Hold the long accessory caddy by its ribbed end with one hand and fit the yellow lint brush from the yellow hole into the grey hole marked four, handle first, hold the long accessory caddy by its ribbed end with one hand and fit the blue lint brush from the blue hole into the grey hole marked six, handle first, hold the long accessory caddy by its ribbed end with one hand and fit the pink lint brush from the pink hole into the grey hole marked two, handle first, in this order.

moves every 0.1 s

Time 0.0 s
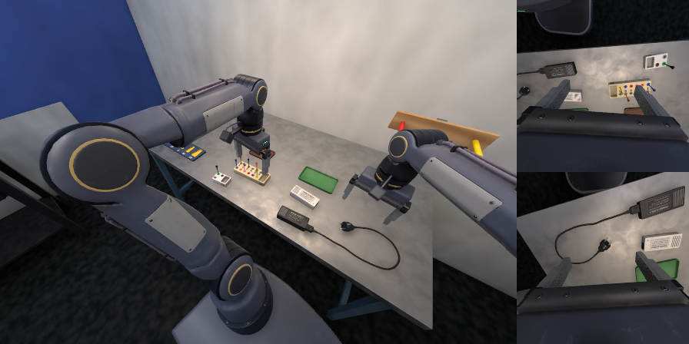C547 R579612318500600500428500570110e580542240 L494600353500600500428500570110e450537289

R500499499 L500499499
R498500501500501501500 L500500500500501500500
R494502504500503502500 L500501501500502500493
R487505510500507505500 L500504503500504500500
R480508516499510508500 L500506506501506499485
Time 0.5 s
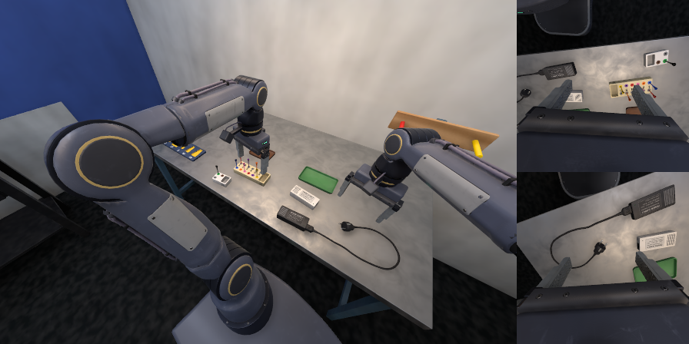C547 R575614321495600499433497575110e580543243 L494601354500600500431500573097e450537290

R476510520499513509500 L500509509501508499500
R473511523499514510497 L500511512500511499492
R473511524499514511500 L501511513500512499500
R473511524499515511500 L501511514501513499491
R473511524499515511500 L501512514501513499500
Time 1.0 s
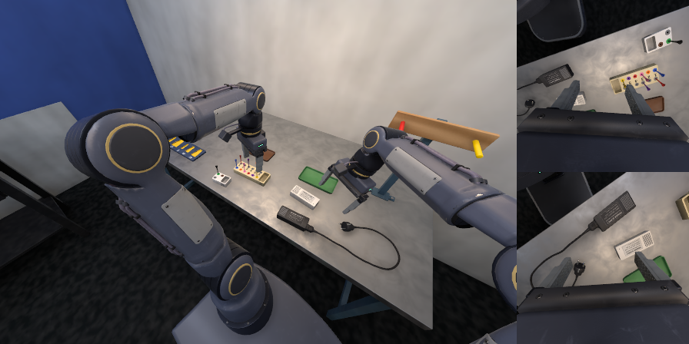C547 R560620334475597501457489590107e579550255 L495608362502600500449501586078e454536294

R473510524500515511500 L501512513501512499492
R473510525500515511500 L501512513501512499500
R473510524499515511500 L501512513501513499492
R473511524499514511500 L501512514501513499500
R474510525500514511497 L501512514501512499492
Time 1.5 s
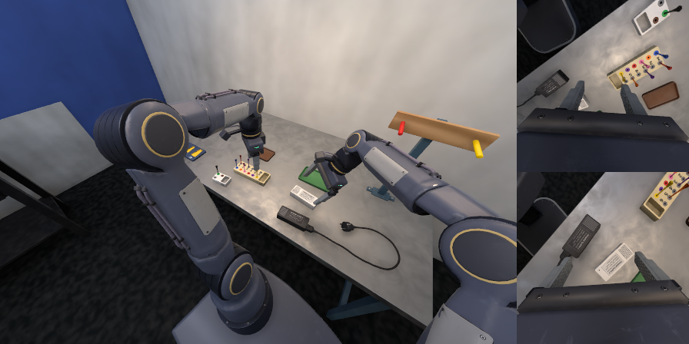C547 R546626349457590508486485598107e577557266 L495615370504600500470501595056e459536301

R473510525500515511500 L501512514501512499500
R474510525499515511500 L501512513500512499492
R474510525499515511496 L501511513500513499500
R474510525500515511500 L501512513501513499492
R474509525500515511500 L501512513501512498500
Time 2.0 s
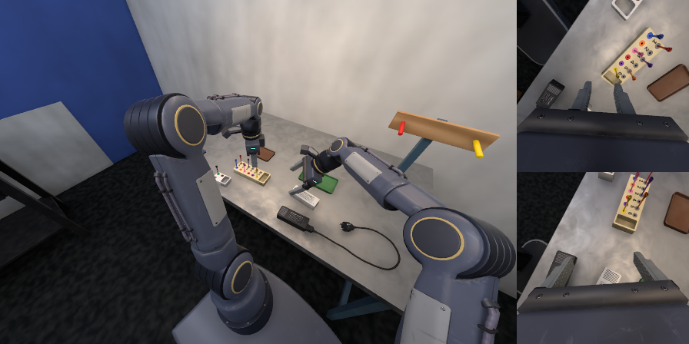C547 R531632363444580520517487598103e574566274 L496622378506600499494501600038e464537308

R475509525499514511500 L501511513501512498492
R475510525499514511500 L500512514501512499500
R475510526500515510497 L501512514501512499494
R476508525500515510500 L501510511501511499500
R476508523499514510500 L501509509500510499500
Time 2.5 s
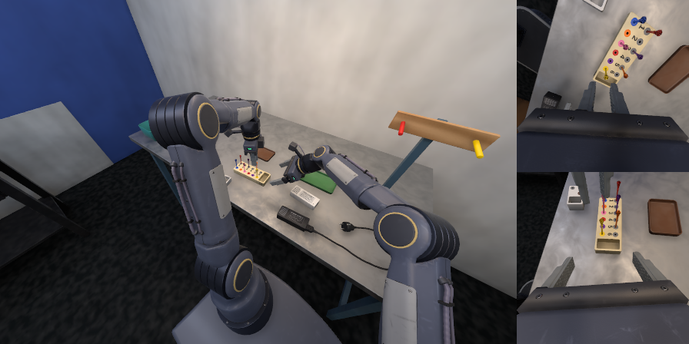C547 R518638377436569535545496589100e569575282 L496628385508600498516500599024e468540316

R482506518500511508500 L500506507500507500500
R488504512500507506500 L500504504501504500500
R494501506500504503500 L501501501501502500500
hold
hold
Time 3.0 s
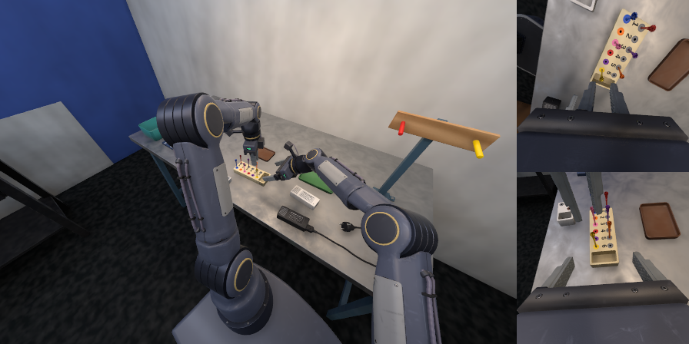C547 R513639382435565541553500585100e566579285 L497630387508600498521500598024e470541319

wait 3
R500499497 L499498497
hold
L500498498
hold
hold
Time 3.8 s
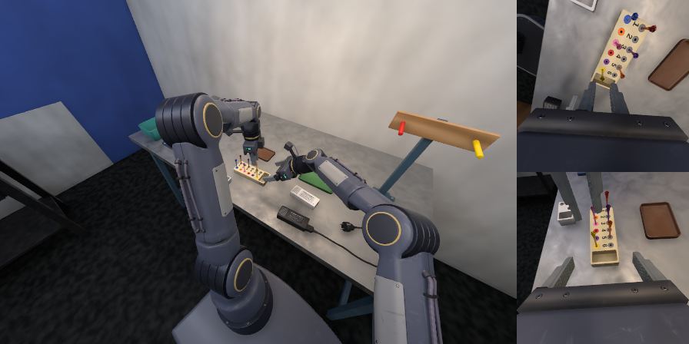C547 R513639382435565541553500585100e566579284 L496630387508600498521500598024e469541319

R497505500501500500497 L501501498
R494513502 L501504498
R491523504 L502509498
R490528506500501501489 L503512498
R491526505 L504514497
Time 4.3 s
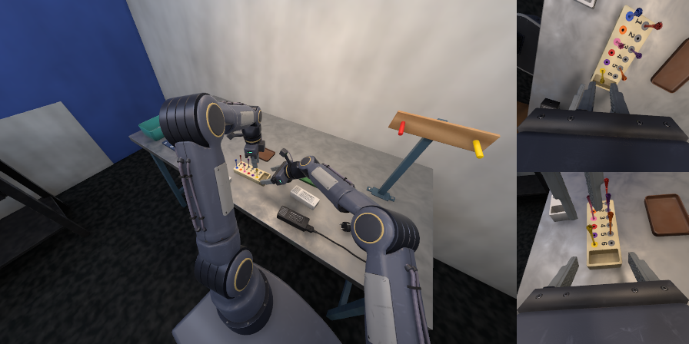C547 R509650385435564541554500584085e564585288 L498635387508600498521500598024e470542320

R494519503501500500496 L503513497
R496514502 L502509498
R497511500 L502505498
R498506500 L501502498
hold
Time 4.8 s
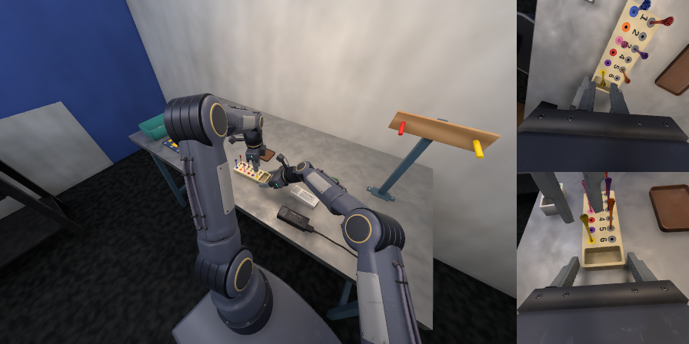C547 R507657386435564541553500585081e562592290 L498639386508600498521500598024e471543322

hold
R500498498500500500482
hold
hold
hold
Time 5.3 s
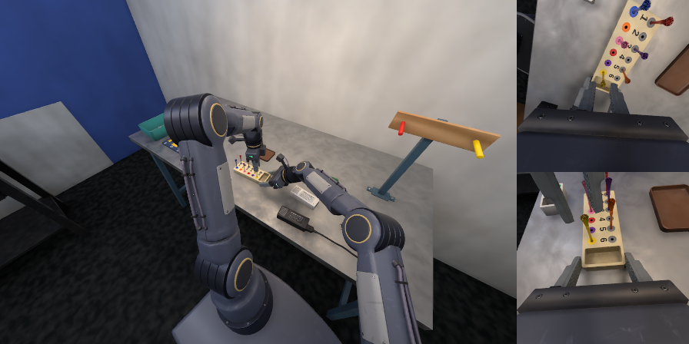C547 R507657386435564541553500585070e562592290 L498639386508600498521500598024e471543322

hold
hold
hold
hold
L500504498
